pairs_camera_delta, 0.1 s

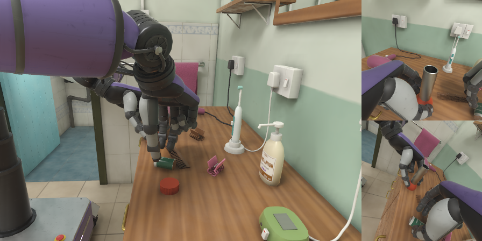R -56 78 674, -3 94 33, 31 -31 90, 47, tips 27 45 218, 41 119 219, 11 119 219, -18 70 116, -37 68 104. L -102 43 873, 41 88 -23, -77 20 -61, 49, tips 32 -45 217, 42 -115 219, 11 -125 218, -18 -75 98, -39 -73 89. Camera 364, 3 -94 -33

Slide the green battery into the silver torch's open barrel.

R: position x=+1 y=+19 z=+7 rotation rx=+0.1 ry=+0.0 rz=+0.0 grip=-9 thumb thumb_x=+0 thumb_y=+5 thumb_z=+0 index index_x=+0 index_y=-5 index_z=+0 middle middle_x=+0 middle_y=-5 middle_z=+0 ring ring_x=+0 ring_y=+0 ring_z=+0 little little_x=+1 little_y=+0 little_z=+0 | L: position x=+0 y=+9 z=+4 rotation rx=+0.1 ry=-0.3 rz=+0.6 grip=-15 thumb thumb_x=-3 thumb_y=-30 thumb_z=-8 index index_x=-2 index_y=+15 index_z=-4 middle middle_x=-1 middle_y=+13 middle_z=-3 ring ring_x=+0 ring_y=-1 ring_z=+0 little little_x=+1 little_y=+1 little_z=+0
